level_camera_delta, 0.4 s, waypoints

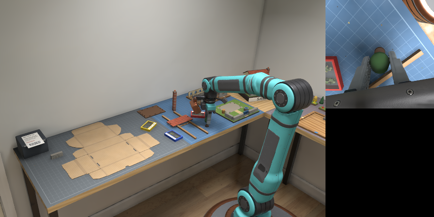R 280 902 1557, 0 100 0, 13 0 -99, 32. Base. Camera 942, 1 47 88, 100 -3 0

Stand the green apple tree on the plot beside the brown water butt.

R502484504500500500491 B500500500
